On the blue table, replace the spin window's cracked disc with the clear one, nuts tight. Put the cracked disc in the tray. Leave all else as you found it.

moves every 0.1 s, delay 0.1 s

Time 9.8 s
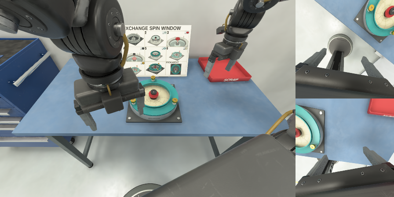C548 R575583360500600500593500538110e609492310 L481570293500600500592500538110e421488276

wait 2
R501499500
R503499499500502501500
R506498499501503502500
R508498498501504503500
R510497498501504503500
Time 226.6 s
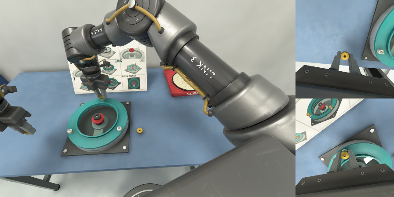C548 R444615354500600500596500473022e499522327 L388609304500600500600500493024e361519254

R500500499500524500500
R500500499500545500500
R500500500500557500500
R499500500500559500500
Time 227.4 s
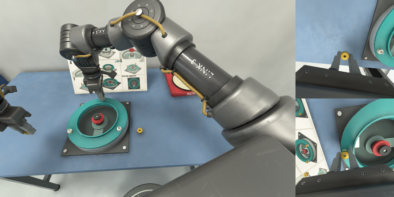C548 R444615354500600500495500400022e500531331 L388609304500600500600500493024e360519254

R499500500500561500500e500501500
R499500501500560500500e499500499
R499500501500560500500e500501500
R499500501500560500500e499500499
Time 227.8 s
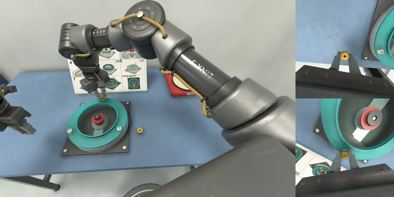C548 R444615354500600500422500438022e500531331 L388609304500600500600500493024e360519254

R500500501500560500500e498499499
R500500501500560500500e498499499
R500500501500560500500e499500500
R500500501500560499500e499502499
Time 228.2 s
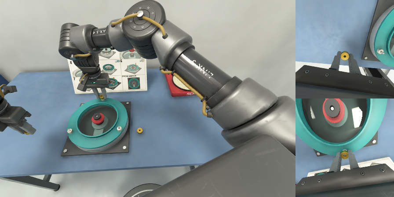C548 R444615354500600500401500516022e500531331 L388609304500600500600500493024e361519254

R500500501500560499500e498501498
R500500501500560499500e498501498
R500500501500560499500e499499498
R501500501500560500500e499500500
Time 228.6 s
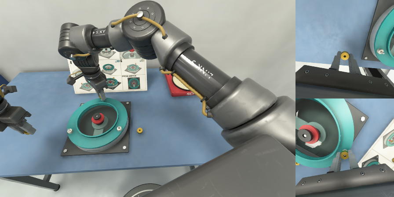C548 R443615354500600500445500584022e500531331 L388609304500600500600500493024e361519254

R501500501500561500500e499500500
R501500500500561500500e499501500
R501500500500561500500e500500500
R501500500500561500500e499501500
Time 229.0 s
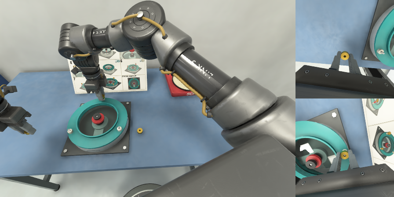C548 R444615354500600500525500597023e500531331 L388609304500600500600500493024e361519254

R500500500499562500500e500500500
R500500500500558500500
R500500500500538500500
R500500500500516500500
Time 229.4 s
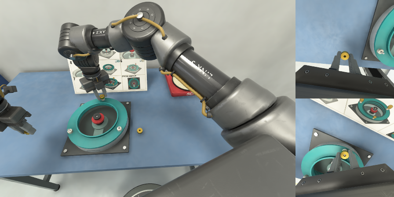C548 R444615354500600500583500556023e500532331 L388609304500600500600500493024e361519254

hold
hold
R500500501500501500512
hold
hold
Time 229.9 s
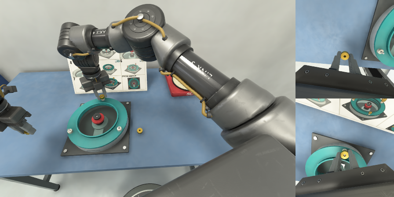C548 R444615354500600500584500554025e499533331 L388609304500600500600500493024e361519254

hold
R500499499
R500493499
R501487499500499500500
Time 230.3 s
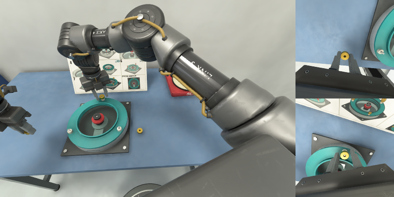C548 R444615354500600500585500553034e499532331 L388609304500600500600500493024e361519254

R506485495500495500500
R513486490500488500500e519478507
R523487482500475500500e530469510
R533487475500461500500e538466512
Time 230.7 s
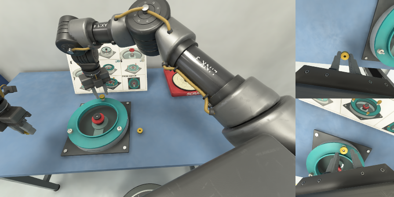C548 R447609351500600500578500562034e506524333 L388609304500600500600500493024e361519254

R538487470499450500500e542469512
R539489469499445500500
R539492468499442500500
R539495469499442500500
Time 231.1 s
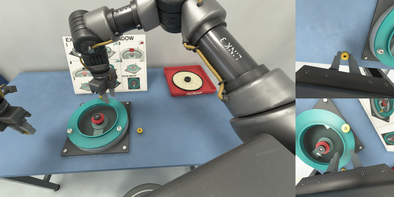C548 R462604339500600500520500598034e522513337 L388609304500600500600500493024e360519254

R540499469500442499500
R540504468500442499500
R538511469499442500500
R536518472499442500500e516500505
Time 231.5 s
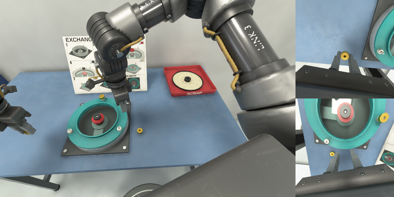C548 R477605327500600501443499582034e533508339 L388609304500600500600500493024e360519254

R531527476499442500500e507508506
R524533481500444499500e498516508
R516535487500445499500e492523509
R509532492500449500500e491522508
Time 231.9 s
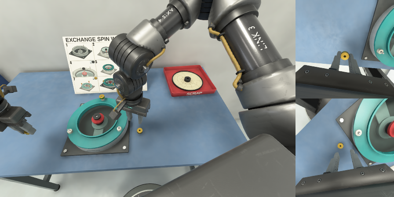C548 R489616317500600500401500515034e533513342 L388609304500600500600500493024e360519254

R504524497500461500500
R502516499500475500500
R500508500500488500500
hold
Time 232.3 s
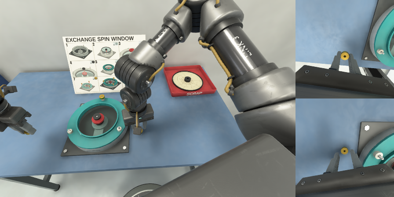C548 R491625316500600500406500467034e531519344 L388609304500600500600500493024e360519254

hold
hold
R501500501
R501502502
R501507501
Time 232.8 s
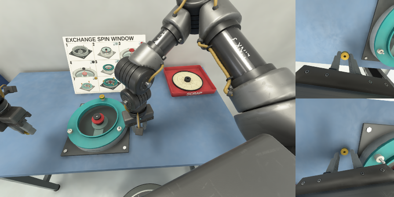C548 R491626316500600500406500466034e531520344 L388609304500600500600500493024e361519254

R500511500
R500512500
R500511500
hold
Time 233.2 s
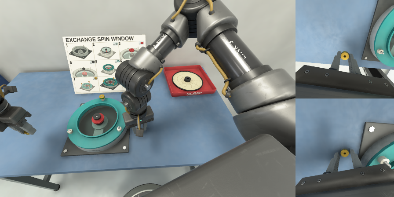C548 R491630317500600500406500466034e530524345 L388609304500600500600500493024e361519254

R500502500
R500500500
R500500500500500500466
hold
hold
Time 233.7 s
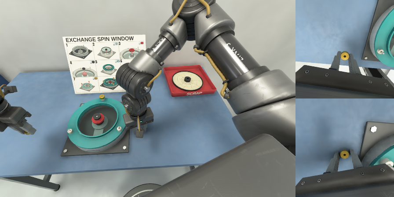C548 R491631317500600500406500466028e530524345 L388609304500600500600500493024e361519254

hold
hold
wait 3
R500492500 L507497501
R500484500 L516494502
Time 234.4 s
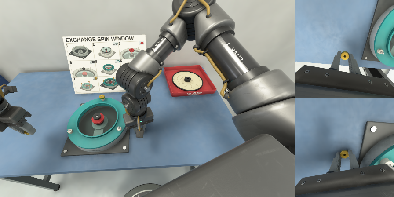C548 R491630317500600500406500466023e530524345 L389609304500600500600500493024e361519254

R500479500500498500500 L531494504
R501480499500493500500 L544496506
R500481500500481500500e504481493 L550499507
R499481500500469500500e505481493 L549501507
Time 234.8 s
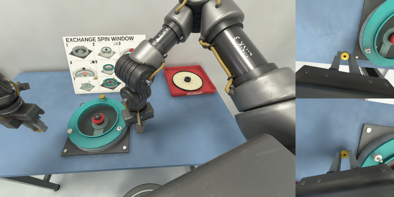C548 R491622317500600500411500455024e532517343 L404607307500600500600500493024e367517262

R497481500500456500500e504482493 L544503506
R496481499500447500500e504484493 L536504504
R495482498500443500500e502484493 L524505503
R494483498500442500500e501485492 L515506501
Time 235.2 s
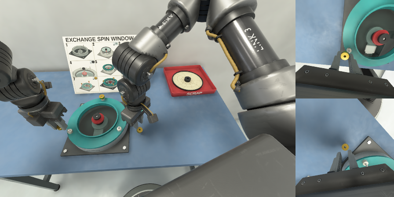C548 R489614316500600501460501408006e534509340 L419609308500600500600500493024e375517272

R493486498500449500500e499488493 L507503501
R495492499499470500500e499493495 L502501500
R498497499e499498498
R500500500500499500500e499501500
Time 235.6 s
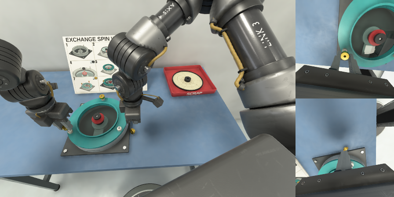C548 R487611316500600500506500400000e534506338 L421610309500600500600500493024e376518273

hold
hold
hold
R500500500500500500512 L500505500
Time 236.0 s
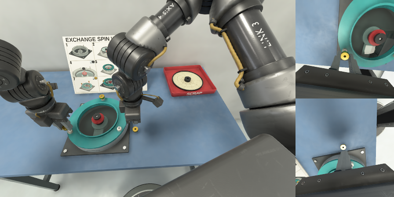C548 R487611316500600500506500400000e534506338 L421610309500600500600500493024e376518273

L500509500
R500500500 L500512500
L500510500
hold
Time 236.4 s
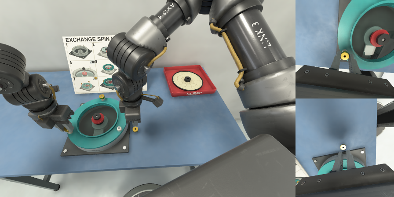C548 R487611316500600500506500400012e534506338 L421614309500600500600500493024e376521274

R500499500500500500524
R497499503
R494499505
R494504504500501500500
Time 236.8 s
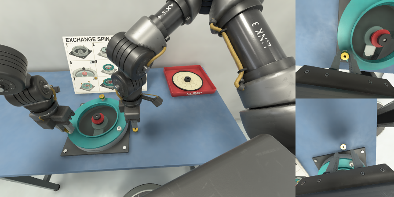C548 R486610317500600500506500400036e533506338 L421614309500600500600500493024e376521274

R496510503
R498519501
R499525501
R500526500
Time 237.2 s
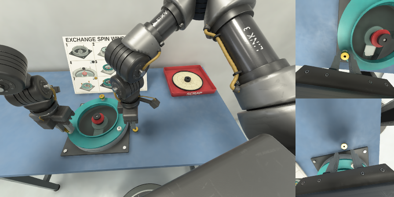C548 R485617318500600500505500400036e530512340 L421614309500600500600500493024e376521274

R500524500
R500518500
R501512500
R500505500
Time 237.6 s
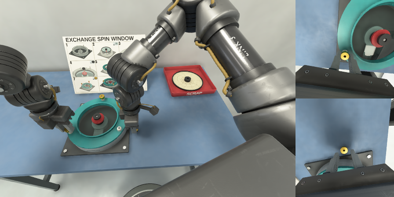C548 R485625318500600500505500400036e528518342 L421614309500600500600500493024e376521274

hold
R500500500
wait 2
R501501501 L500501500500523500500
R502502502 L499501500500546500500
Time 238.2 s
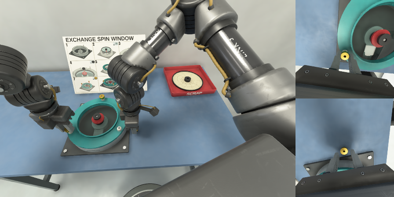C548 R485625318500600500505500400036e528519342 L421614309500600500600500491024e376521274

R501507501 L499501500500559500500e502494499
R500511500 L499501500501560500500
R500513500e494508501 L500501501501560500500
R500511501500500500464 L500501501500560500500
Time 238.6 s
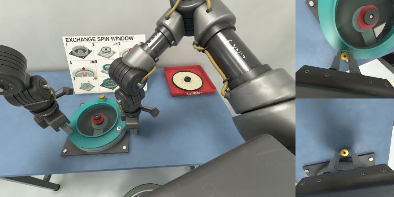C548 R485629318500600500505500400036e527522343 L420614309500600500563500422024e377519274

R500506500 L500502501500560500500e504494501
L500502501501560500500
L500501501501560500500
L501501501501560500500e504495500
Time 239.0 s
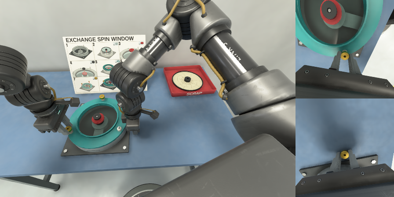C548 R485631318500600500505500400023e526523343 L420614309500600500484500401024e378517274

L501501500501559500500
R500500500 L501501500501560500500
L501501500501560500500e504494500
L501501500500560500500
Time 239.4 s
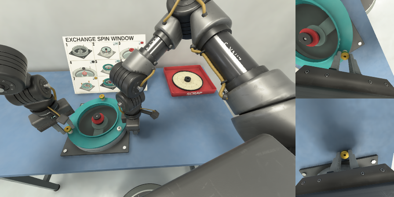C548 R485631318500600500505500400023e526523343 L421614309500600500416500446024e380514274

L501501500500560500500
L501501500500560500500e503495500
L501501499500559500500
L501501499500560500500e505493500
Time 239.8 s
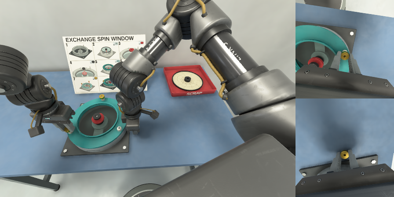C548 R486631318500600500505500400023e526523343 L421614309500600500403500526024e382512274

L501501499500560500500
L501501499500560500500
L500501499500560499500e497504500
L500501499500560499500
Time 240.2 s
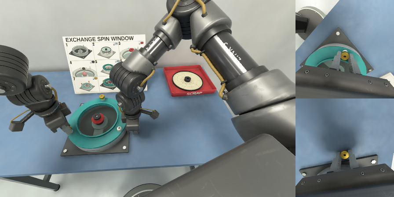C548 R485631318500600500505500400023e526523343 L421614309500600500455500590024e383510274

L500501499500559500500
L500501499501559500500
L500501499501560500500
L500502499500556500510e504495500
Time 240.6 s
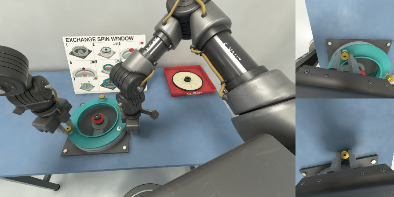C548 R485631318500600500505500400023e526523343 L421614309500600500536500593024e383510274

L500502499500537500508
L500502500500515500500
hold
L499499500500496500500
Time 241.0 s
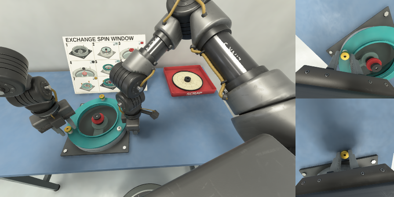C548 R486631318500600500505500400023e526523343 L421615309500600500572500569032e384509274

L500499500500476500500
L500499500500455500500
L500500500500443500500e496505500
L499500500500441500500
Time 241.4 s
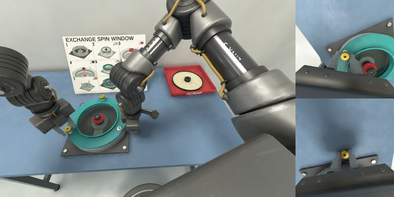C548 R485631318500600500505500400023e526523343 L421614309500600500538500592032e382511274

L500500501500440500500
L500500501500440500500e496505500
L500500500500440500500
L500500500500441500500
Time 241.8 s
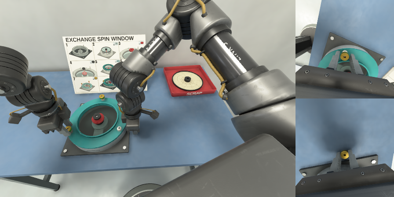C548 R486631318500600500505500400023e526523343 L421615309500600500457500590032e381513274

L500500500500440500500e496505500
L500500500500440500500
L500500500500440500500
L500500500500440500500e497505500
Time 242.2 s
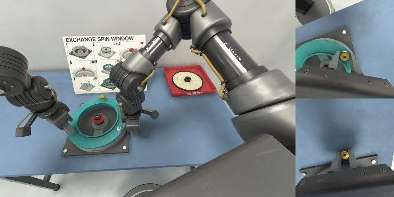C548 R485631318500600500505500400023e526523343 L421615309500600500404500528032e379516274

L500499500500440500500
L500499500500441500500
L501500500499441500500
L500500500499440500500e498505501
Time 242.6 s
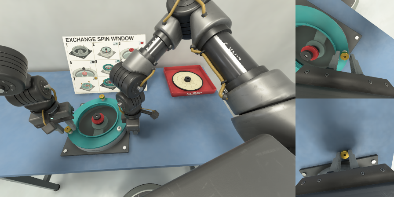C548 R485631318500600500505500400023e526523343 L421614309500600500414500448032e378518274

L500500500500440500500
L500500500500441500500
L500500499500440500500e498504500
L500500499500440500500
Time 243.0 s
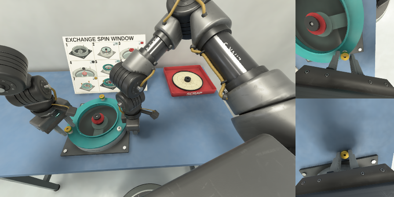C548 R485631318500600500505500400023e526523343 L421614309500600500482500402032e377520274

L500499500500441500500
L501500500499441500500e498505501
L500500500499440500500
L500500500500444500500
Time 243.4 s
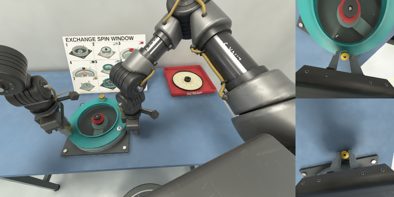C548 R486631318500600500505500400023e526523343 L421614309500600500561500421032e376522275

L500500500500464500500
L500500500500485500500
hold
L500500500500500500468
